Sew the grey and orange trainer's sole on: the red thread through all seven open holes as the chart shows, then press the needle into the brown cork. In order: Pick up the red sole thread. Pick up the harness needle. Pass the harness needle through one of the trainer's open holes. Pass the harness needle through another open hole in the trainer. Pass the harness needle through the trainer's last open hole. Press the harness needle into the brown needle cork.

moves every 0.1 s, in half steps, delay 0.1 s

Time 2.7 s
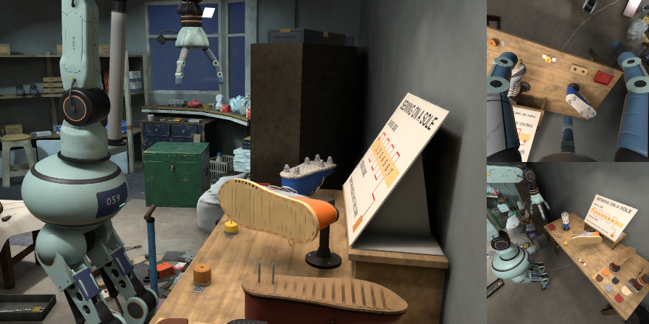C514 R464517575501600499539500592142t500418647i571541647m429541647e380446596

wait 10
B500499500
B501496500
B502493500
B504489500
B505486500
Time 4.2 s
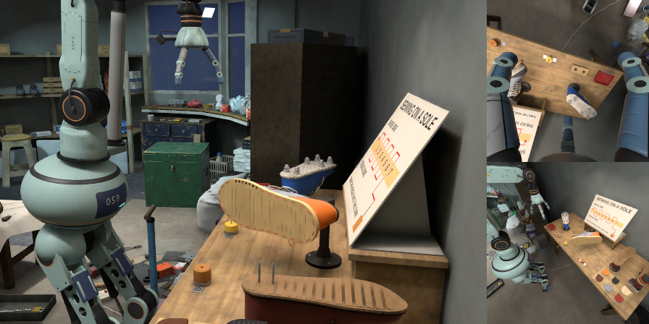C514 R463517573501600499539500592142t500418647i571541647m429541647e380446593

B505483500
B506479500
B507476500
B509473500
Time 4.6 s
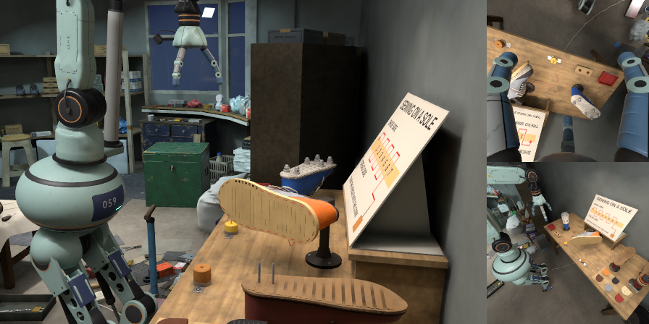C514 R463517565501600499539500592142t500418647i571541647m429541647e379446583

B509471500
B510469500
B510467500
B511465500
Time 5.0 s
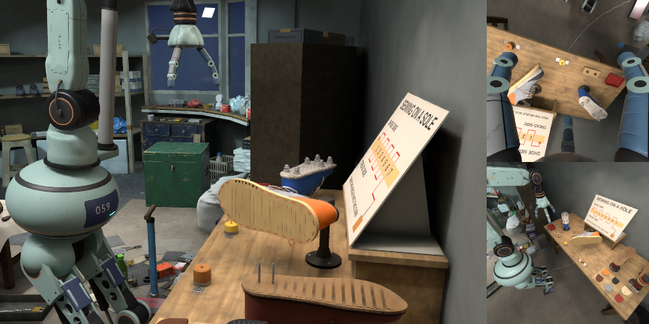C514 R461517551501600499539500592142t500418647i571541647m429541647e377446569

B511464500
B512462500
B512462500
B512461500
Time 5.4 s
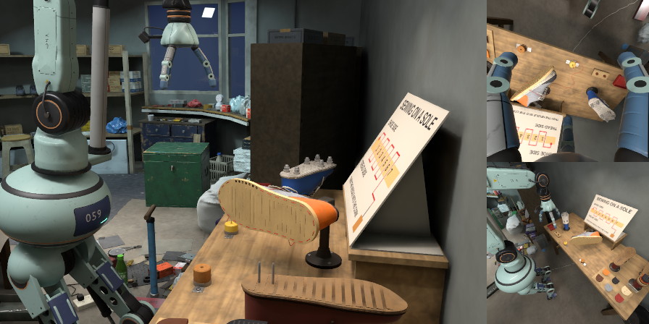C514 R459517534501600499539500592142t500418647i571541647m429541647e375446552

B512462500
B512462500
B511463500
B511464500
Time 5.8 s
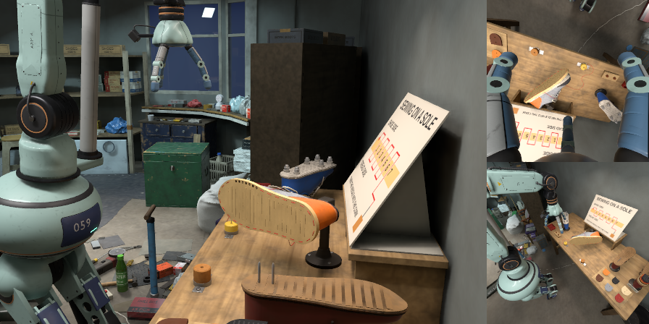C514 R458517516501600499539500592142t500418647i571541647m429541647e374446535

B511465500
B511467500
B510468500
B509471500
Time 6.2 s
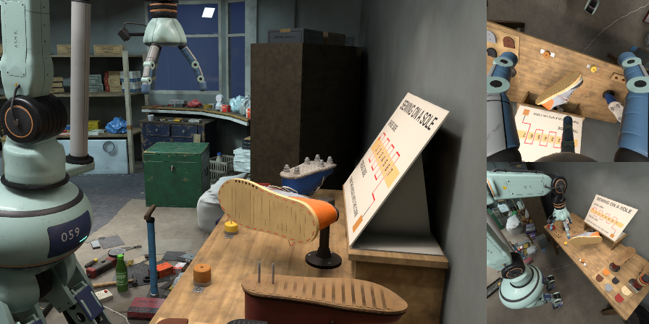C514 R456517500501600499539500592142t500418647i571541647m429541647e372446519

B508473500
B507476500
B506479500
B506482500
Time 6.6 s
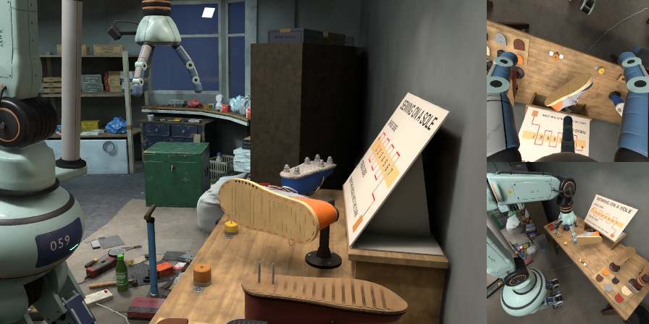C514 R455517488501600499539500592142t500418647i571541647m429541647e371446508

B505485500
B504489500
B502492500
B501496500
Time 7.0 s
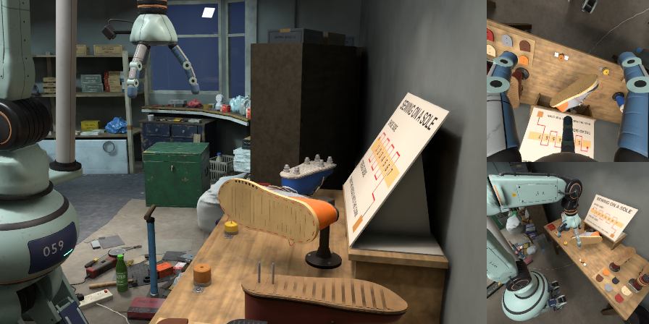C514 R454517482501600499539500592142t500418647i571541647m429541647e370446502

hold
hold
hold
hold
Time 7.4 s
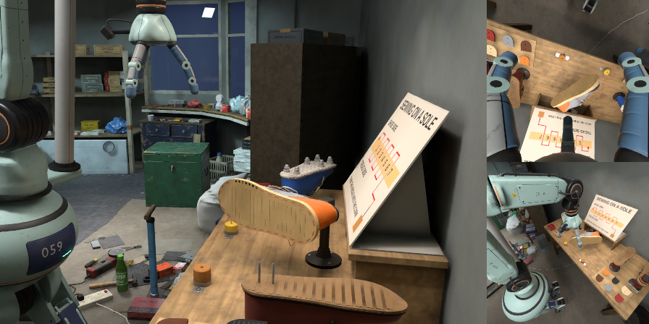C514 R454517482501600499539500592142t500418647i571541647m429541647e370446502

hold
R504508512497490505500t500511500i491495500m509495500
R509518526492478512500t500512500i490494500m510494500
R516528540487464515500t500511500i491495500m509495500
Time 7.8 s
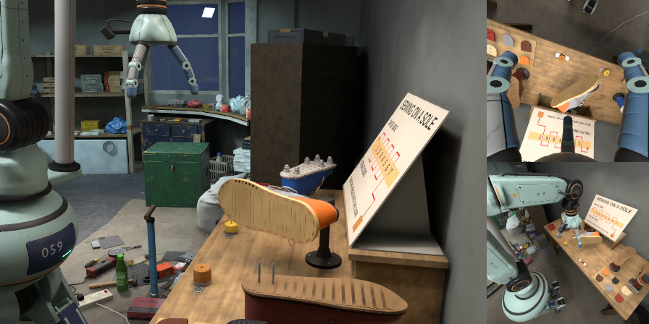C514 R454518483498600498535503594135t500424647i566538647m434538647e373446501

R517536549485454519500t500507499i491495499m509495499
R517540556480450522500t500506500i491495500m509495500
R519542560477448523500t500505500i491495500m509495500
R518542561477446523500t500506500i490494500m510494500
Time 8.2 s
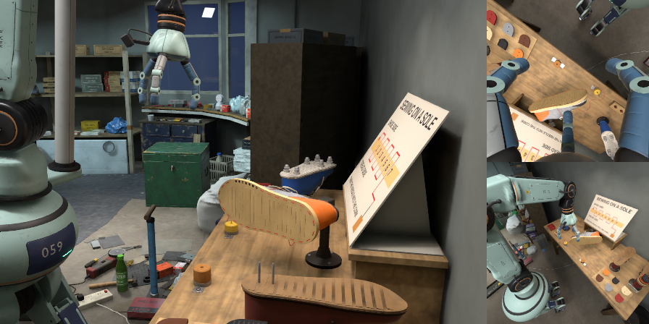C514 R458526494487597481499519598111t500435647i554531647m446531647e384448501

R518544561475446522500t500507500i490494500m510494500
R518544559475448519500t500508500i490494500m510494500
R517544560474448521500t500508500i490494498m510494498
R517542560472450519500t500508500i490494494m510494494
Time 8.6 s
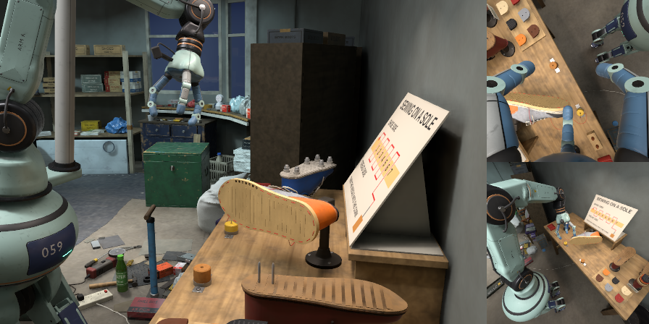C514 R462535506484588456457534584087t500443647i543524647m457524647e398451508

R517544560469450520500t500508500i490494490m510494490
R515544559469452517500t500508500i489494488m511494488
R515546559467450516500t500512494i490494492m510494492
R515548559467450516500t500512490i490495495m510495495
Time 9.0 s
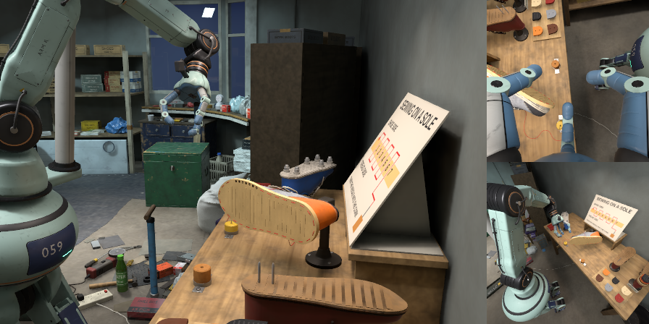C514 R466544519493573432425542552059t500454647i529516635m471516635e409458522

R516548562464452517500t500512488i492495498m508495498
R516548562464452514500t500511491i489494499m511494499
R516548562465452512500t500509495i496497500m504497500
R516550562462452513500t500507498i496498500m504498500
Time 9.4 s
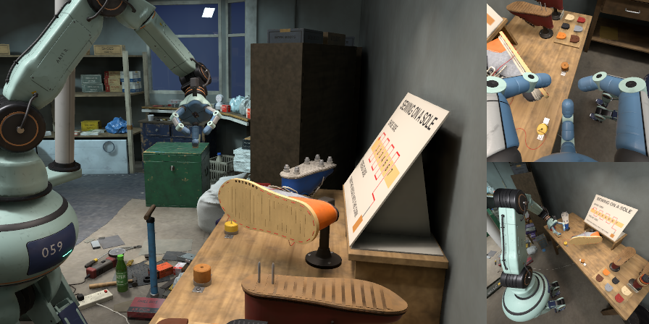C514 R471554532514552415409540509031t500470634i518510633m482510633e416469539

R516550562460454512500t500505500i497498500m503498500
R518554566460452509500t500504500
R521558565460452509500t500508500i498499500m502499500
R524566560458454508500t500506500
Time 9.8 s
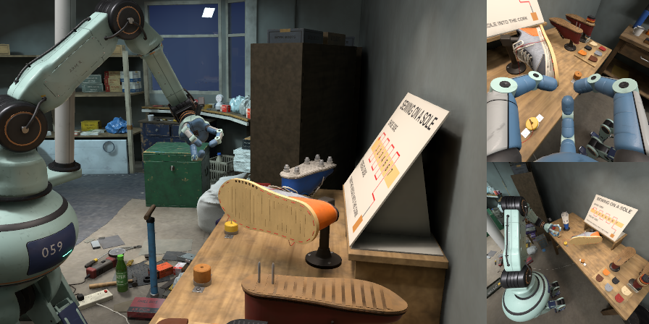C514 R476565546542527413410528466021t500477633i514508633m486508633e420483557

R529576549458456508500t500505500
R534586528457462509500t500501499i498499499m502499499
R535588505460470509500t500503497i494496496m506496496
R531574490477482506500t500502499i498499499m502499499
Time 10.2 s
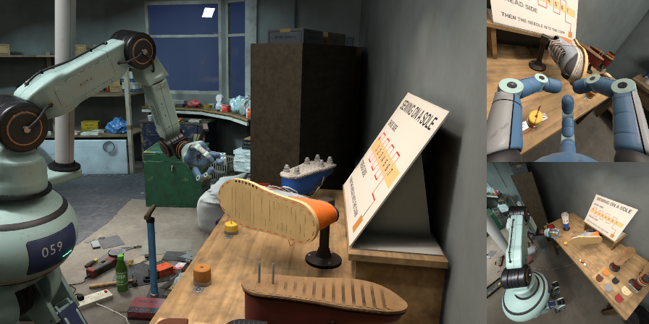C514 R483581556565504424424506435016t500482632i513508632m487508632e426505568

R524552483t500501501i502501501m498501501
R514526487
R503508495
hold
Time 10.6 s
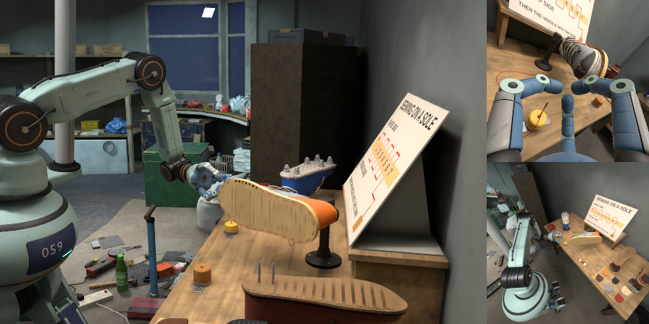C514 R487590554569500427427500431015t500484632i513507632m487507632e429511568

hold
R503522499
R503544499
R503558502
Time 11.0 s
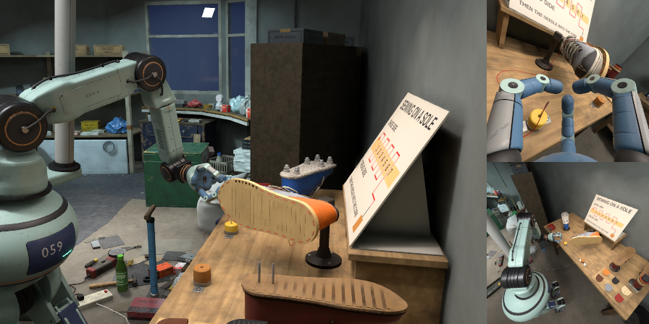C514 R488594553569500427427500431016t500484633i514508632m486508632e430516569

R503562502
R509554494
R516544487
R517528485
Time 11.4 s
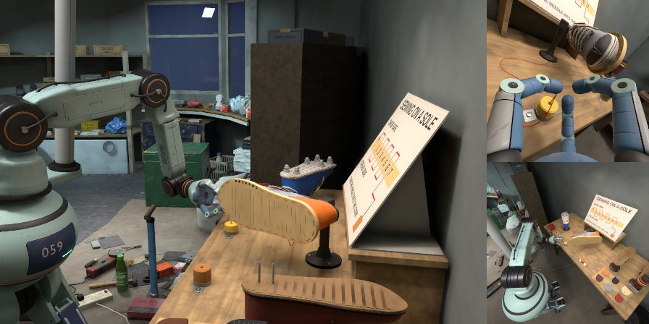C514 R489606553568500427427500432016t500484633i514508632m486508632e432527570

R515514486
R513504485
R512502486
R507502493
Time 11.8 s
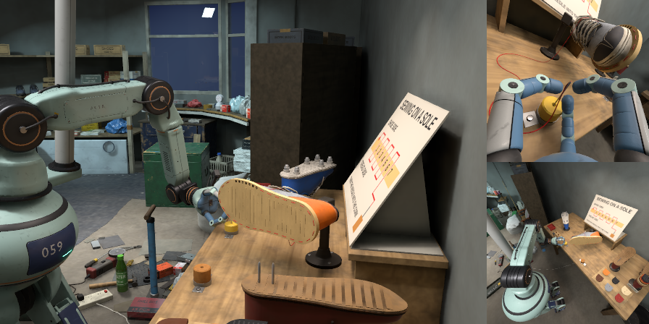C514 R492609550569500427427500431016t500484633i514508632m486508632e435528568

hold
R500500500
hold
Rt500505500i496498500m504498500
hold
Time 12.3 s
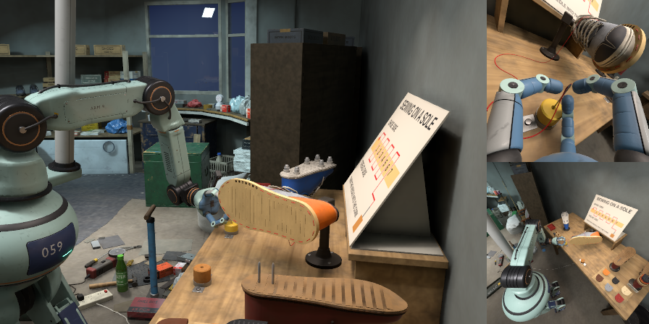C514 R493609549569500427427500431016t500484633i514508632m486508632e435529567

Rt500505500i496498500m504498500
Rt500505500i496498500m504498500
Rt500504500i496498500m504498500
Rt500505500i496498500m504498500
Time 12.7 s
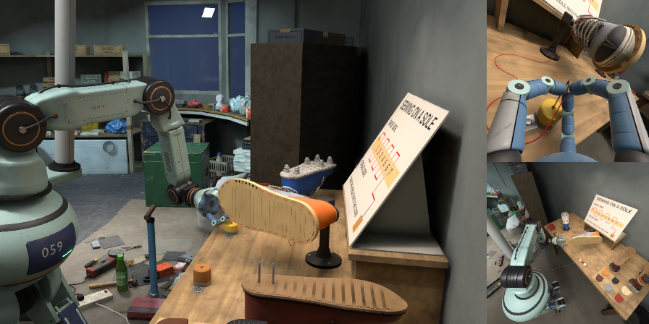C514 R493609549569500427427500431002t500491633i508505633m492505633e435529567

Rt500505500i496497500m504497500
Rt500505500i496497500m505497500
Rt500506499i495497499m505497499
Ri494496498m506496498
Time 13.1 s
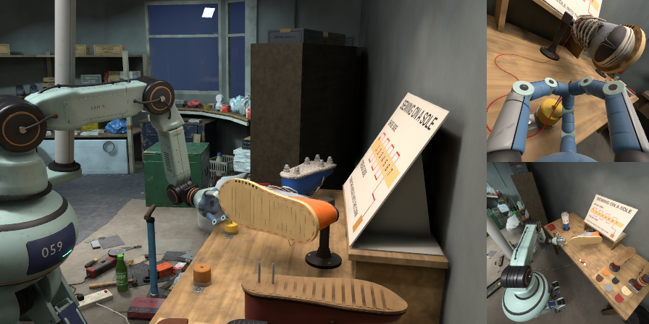C514 R493609549569500427427500431000t500495634i506504635m494504634e435528568

Rt500503498i497498498m502498498
Rt500505496i493495494m506495495
Rt500508494i490494491m510493492
Rt500510492i488492489m512492490
Rt500510493
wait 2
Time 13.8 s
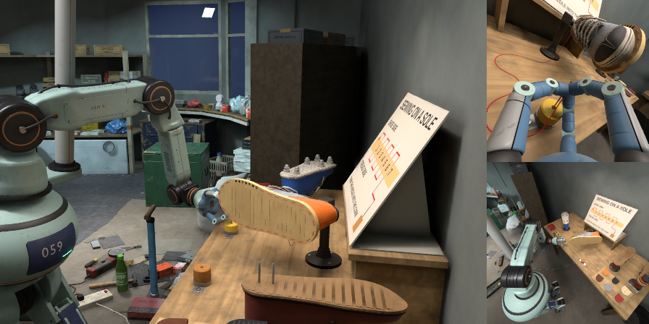C514 R493609549569500427427500431000t500495634i506504635m495504634e435528567

R501482498
R501462498501500498500
R503448499506502495500
R503444499514506490500
